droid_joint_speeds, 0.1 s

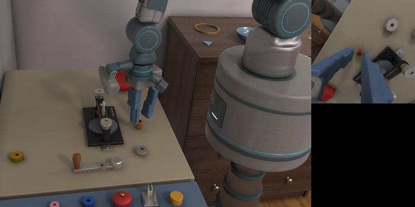R joints -13 36 131 -1 12 72, 416 87 41, 0 0 -100, 85 52 0, 26. Torso joints 257. Base. Camera 523 991 652, -15 -84 -52, -99 11 10

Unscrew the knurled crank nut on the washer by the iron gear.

[-0.04, -0.26, -0.13, 0.15, 0.27, 0.87, 0.66, 0.000, 0.000, 0.000, 0.00]
